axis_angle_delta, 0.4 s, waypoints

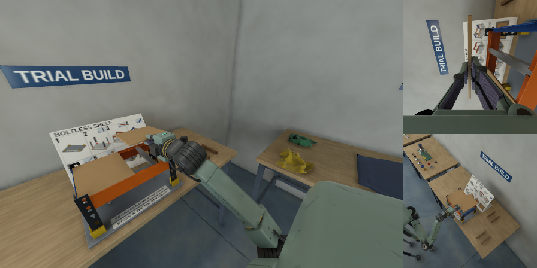R 693 -254 280, 99 0 -14, -14 3 -99, 5. Base. Head -45 26. Camera 221 -65 529, 63 -64 -44, -71 -70 0

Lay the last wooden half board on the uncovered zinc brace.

position: -3.1 1.0 -3.2; rotation: 0.40 0.87 0.28 2.2; gripper: 0.0
base: 0.0 0.0 0.0
